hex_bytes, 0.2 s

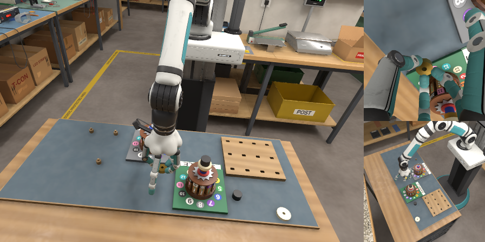R -15 539 469, 0 100 -1, 100 0 7, 23, tips 0 -19 146, 91 -30 144, 12 16 146, -12 16 146, -90 -29 145. Base. Camera 639, 5 60 80, 100 -8 0

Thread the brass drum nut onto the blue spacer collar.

9F879C65D7FC80C60EF2A800800800800800800800800800800800800800800800800800800
